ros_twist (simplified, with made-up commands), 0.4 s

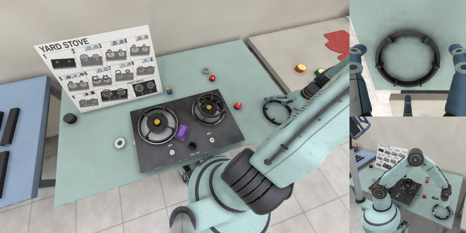R 169 -460 35, 0 0 -100, 87 -50 0, 142, tips 0 -95 138, 83 47 139, -82 48 139. Base. Head -17 66. Camera 32 193 664, 39 -12 -91, -30 -96 0

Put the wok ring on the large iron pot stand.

twist: {linear: {x: 0.001, y: 0.000, z: -0.042}, angular: {x: 0.00, y: 0.00, z: 0.00}}
gripper: {position: 0.142}
thumb: {thumb_x: 0.000, thumb_y: 0.000, thumb_z: 0.000}
index: {index_x: 0.000, index_y: 0.000, index_z: 0.000}
middle: {middle_x: 0.000, middle_y: 0.000, middle_z: 0.000}
cmd_vel: {linear: {x: 0.000, y: 0.000}, angular: {z: 0.000}}
head: {pan: 0.00, tilt: 0.00}
